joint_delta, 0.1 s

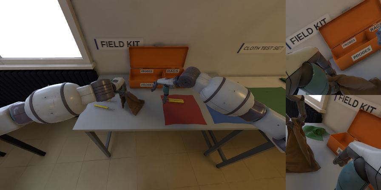R joints 72 49 -55 112 60 -58 26, 698 -109 945, -3 20 -98, 85 51 8, 108, tips 22 -5 153, 29 121 156, 6 126 154. L joints 81 53 -72 127 21 -74 76, 688 130 977, 28 -7 -96, -96 1 -28, 0, tips 21 -53 151, 31 -71 154, 6 -66 152. Torso joints 482. Base. Head 0 45. Camera 196 0 1447, 71 0 -71, 0 -100 0

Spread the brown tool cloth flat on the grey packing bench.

R474525523508538541505496t500504500i501501498m500495500 L500503514525483500517500t502483493i499516494m500503499 B500500500
